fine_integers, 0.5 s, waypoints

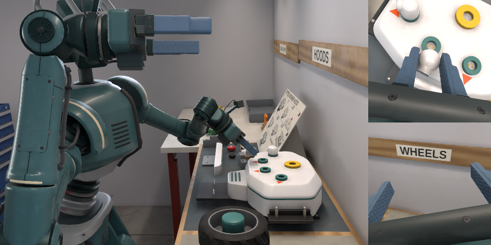R 374 -399 544, 97 22 -7, 23 -94 25, 110. L 480 186 171, 67 19 -72, 26 -97 -1, 30. Base. Camera 424 -925 550, -14 96 -24, 99 13 -7
37432,-39903,54390,22167,5366,21249,11000,47980,18602,17132,-27953,-3614,-11286,2961,0,0,0

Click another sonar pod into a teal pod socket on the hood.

37386,-39832,54477,22159,5373,21258,11000,48590,18281,16907,-27970,-3713,-11279,0,1,-5,0
